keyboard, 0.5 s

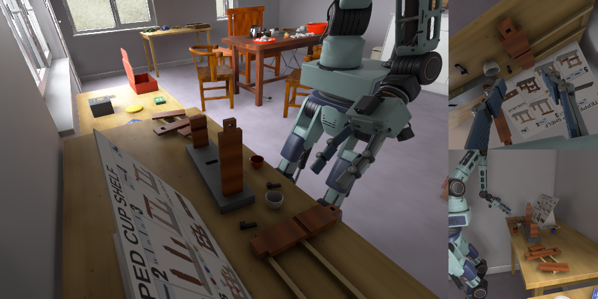R 213 330 414, -66 62 -41, 35 -23 -91, 67. Base. Camera 459, -3 54 84, 100 5 0

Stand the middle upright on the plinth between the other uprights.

> d14 f37 s12 i8 q4 j10
